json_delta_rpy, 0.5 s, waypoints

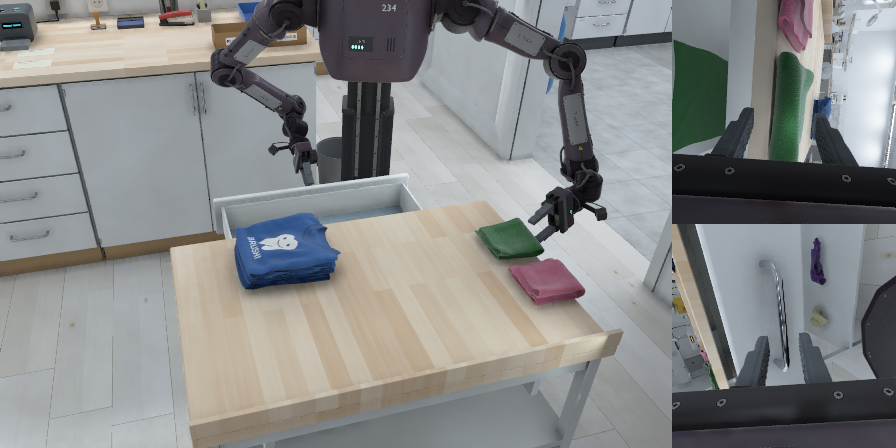R 73 -174 726, 82 28 -50, -48 -15 -86, 30. L 433 420 824, 60 -75 -28, 9 -29 95, 60. Base. Camera 1731 -52 1713, -82 -2 -56, -3 100 2

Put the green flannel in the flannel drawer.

{"right": {"position": {"x": 0.0, "y": 0.3, "z": 0.1}, "rotation": {"roll": 0.1, "pitch": 0.0, "yaw": 0.0}}, "left": {"position": {"x": 14.0, "y": -18.3, "z": -6.0}, "rotation": {"roll": 2.0, "pitch": 0.8, "yaw": 0.1}}, "base": {"forward": 0.1, "left": 0.0, "turn_left": 0.0}}
